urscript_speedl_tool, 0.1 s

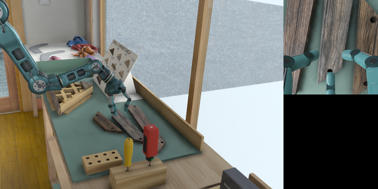R -85 660 1347, 20 97 -10, -98 19 -9, 52, tips 0 -34 153, 29 17 153, -30 17 152. Base. Camera 725, 2 39 92, 100 -4 0

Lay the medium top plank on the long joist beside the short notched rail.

speedl(in_tool([0.064, 0.076, 0.007, -0.30, -0.09, 0.67]), a=5)
rq_move(161)
set_thumb([0.000, -0.021, 0.000])
set_index([0.018, 0.006, -0.001])
set_middle([-0.020, 0.008, 0.001])
set_base([0.000, 0.000, 0.00])
